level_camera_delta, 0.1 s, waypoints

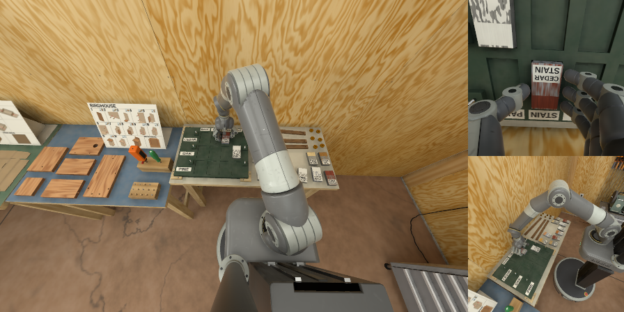R -55 825 632, 0 100 0, -100 0 3, 54, tips 0 -39 176, 30 37 178, 0 38 178, -30 38 178. Base. Camera 879, 0 87 50, 100 0 0

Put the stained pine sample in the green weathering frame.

R505478496500499500501t500500500i500500500m500499500r500500500 B500500499
